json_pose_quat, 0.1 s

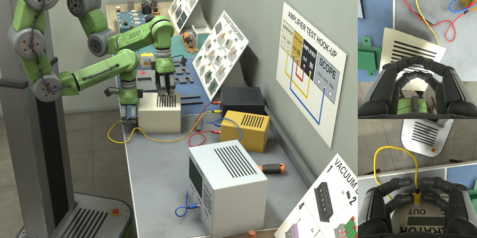R 285 -3 32, -2 -1 -100, -30 95 0, 13, tips 18 -16 130, 18 13 130, -18 15 130, -18 -16 130. L 415 57 134, 9 -15 -98, 52 -84 17, 0, tips 19 6 143, 18 -3 143, -18 -4 143, -18 5 143. Base. Camera 906 -1637 1014, -22 84 -49, 97 25 0
{"right": {"position": [0.285, -0.003, 0.032], "rotation": [0.011, 0.153, -0.988, 0.003], "gripper": 0.013, "thumb": [0.018, -0.016, 0.130], "index": [0.018, 0.013, 0.130], "middle": [-0.018, 0.015, 0.130], "ring": [-0.018, -0.016, 0.130]}, "left": {"position": [0.415, 0.057, 0.134], "rotation": [0.084, 0.958, 0.273, 0.023], "gripper": 0.000, "thumb": [0.019, 0.006, 0.143], "index": [0.018, -0.003, 0.143], "middle": [-0.018, -0.004, 0.143], "ring": [-0.018, 0.005, 0.143]}, "base": [0.000, 0.000, 0.000]}

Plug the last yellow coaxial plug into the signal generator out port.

{"right": {"position": [0.285, -0.003, 0.031], "rotation": [0.011, 0.153, -0.988, 0.002], "gripper": 0.025, "thumb": [0.018, -0.021, 0.131], "index": [0.018, 0.020, 0.130], "middle": [-0.018, 0.022, 0.131], "ring": [-0.018, -0.022, 0.131]}, "left": {"thumb": [0.019, -0.003, 0.137], "index": [0.018, 0.011, 0.134], "middle": [-0.018, 0.011, 0.134], "ring": [-0.018, -0.010, 0.134]}}
